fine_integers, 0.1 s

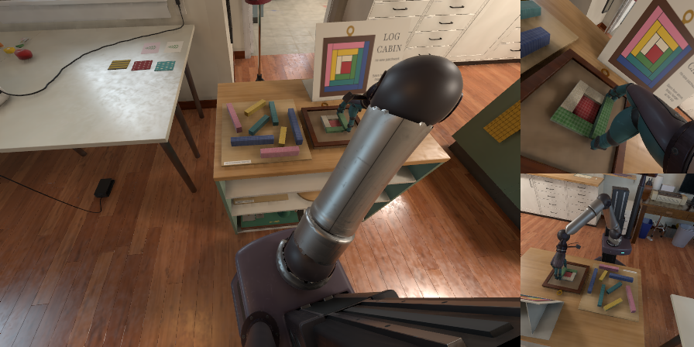R 504 -376 36, 0 0 -100, 98 -19 0, 91, tips 15 -6 124, 24 100 125, 6 100 125, -10 42 56, -22 42 51. Base. Camera 10 132 559, 53 -15 -83, -28 -96 0
50405,-37595,3611,-24234,-19983,-65,9086,1495,-596,12429,2368,9978,12505,638,10001,12535,-1003,4235,5612,-2196,4181,5068,0,0,0

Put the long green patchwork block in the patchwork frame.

50477,-37325,3130,-24234,-19991,-60,7590,1511,951,12622,2366,9103,12707,632,9212,12614,-1049,4184,5675,-2165,4180,5057,0,-3,0
